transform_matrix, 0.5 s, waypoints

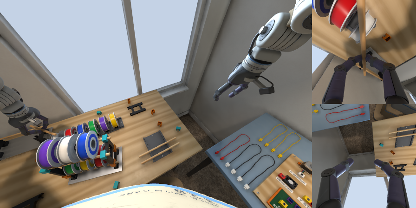R 417 -270 1107, 17 0 -99, -28 96 -5, 52, tips 0 -34 146, 0 34 147. L 338 593 926, 1 21 -98, -95 29 6, 5, tips 0 11 146, 0 -11 147. Base. Camera 98 4 1404, 67 2 -74, 3 -100 0
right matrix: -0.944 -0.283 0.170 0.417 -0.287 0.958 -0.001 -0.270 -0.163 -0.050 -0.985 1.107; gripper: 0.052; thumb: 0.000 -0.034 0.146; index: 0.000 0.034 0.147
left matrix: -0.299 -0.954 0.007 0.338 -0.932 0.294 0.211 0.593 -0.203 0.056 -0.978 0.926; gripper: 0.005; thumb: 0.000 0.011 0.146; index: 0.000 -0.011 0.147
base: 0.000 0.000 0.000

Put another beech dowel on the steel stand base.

right matrix: -0.945 -0.280 0.171 0.417 -0.284 0.959 0.005 -0.271 -0.165 -0.044 -0.985 1.106
left matrix: 0.263 -0.964 -0.039 0.304 -0.892 -0.258 0.372 0.722 -0.369 -0.063 -0.927 0.906; gripper: 0.000; thumb: 0.000 0.004 0.144; index: 0.000 0.000 0.142
base: 0.000 0.000 -0.001
